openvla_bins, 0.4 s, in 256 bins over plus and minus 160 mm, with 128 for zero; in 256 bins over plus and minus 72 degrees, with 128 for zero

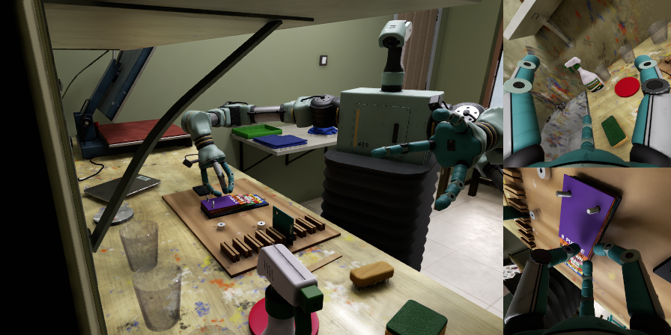R -87 73 1009, 39 91 -9, -19 18 96, 25, tips 0 -21 146, 17 10 146, -18 11 147. L 279 -17 536, -88 24 -41, -45 -13 88, 142, tips 0 82 147, 71 -41 147, -71 -41 147. Base. Camera 445, -1 -95 -32

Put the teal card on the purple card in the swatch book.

126 120 128 134 127 131 45 128 128 128 128 128 128 128 128 128 128 128 128 128 128 128 255 128 128 128 128 128 128 128 128 128 128 128 128
